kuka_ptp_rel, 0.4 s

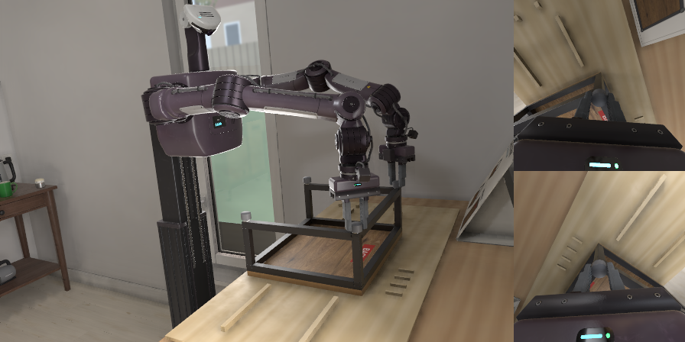R joints 95 13 -116 40 -76 22 -11, 651 -207 195, 0 0 -100, -77 -64 0, 28. L joints 100 14 -130 49 -67 31 9, 646 213 195, 0 0 -100, 87 -49 0, 28. Torso joints 855. Base. Camera 996 -1176 564, -53 83 -21, 85 52 -9

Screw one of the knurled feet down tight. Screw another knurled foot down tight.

R: PTP_REL {A1 -0.23, A2 -0.23, A3 0.13, A4 -0.53, A5 -0.22, A6 -0.07, A7 44.67}
R: GRIP(25.1)
L: PTP_REL {A1 -0.56, A2 -0.01, A3 0.84, A4 -0.82, A5 -0.71, A6 -0.26, A7 -46.54}
L: GRIP(25.1)
